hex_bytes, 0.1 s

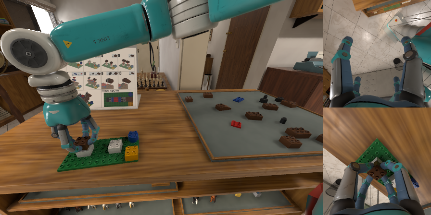R -212 222 229, 1 100 1, 99 -1 16, 25, tips 0 -19 122, 19 0 123, 0 19 123, -19 0 122. L -399 -209 -93, 1 100 0, 82 0 58, 126, tips 0 73 123, 73 0 123, 0 -73 123, -73 0 123. Base. Head -35 28. Camera 1098, 0 46 89, 100 0 0

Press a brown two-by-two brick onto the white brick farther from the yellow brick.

7FF8067FA800800800EC7800800800800800800800800800800800800800800800800800800000800800800800800800800800800800800800800800800800800
